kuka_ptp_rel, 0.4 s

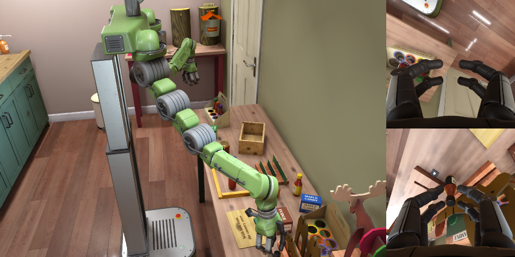R joints 58 51 -3 42 154 93 55, 427 -739 941, 14 -17 -98, 78 63 0, 24, tips 18 -20 147, 18 20 147, -18 21 147, -18 -20 147. L joints 52 -29 86 55 121 147 4, 311 494 1032, 0 0 -100, -43 90 0, 26, tips 19 21 131, 18 -21 130, -18 -22 130, -18 22 131. Torso joints 823. Base. Camera 99 -1435 1879, 9 85 -52, 99 -14 -4

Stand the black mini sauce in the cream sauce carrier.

R: PTP_REL {A1 -0.03, A2 0.91, A3 -1.07, A4 -1.80, A5 1.03, A6 -2.55, A7 0.99}
R: GRIP(8.4)
R: SET_thumb({thumb_x 0.0, thumb_y 6.0, thumb_z 0.0})
R: SET_index({index_x 0.0, index_y -5.4, index_z 0.0})
R: SET_middle({middle_x 0.0, middle_y -0.6, middle_z 0.0})
R: SET_ring({ring_x 0.0, ring_y 0.3, ring_z -0.3})
L: GRIP(26.6)
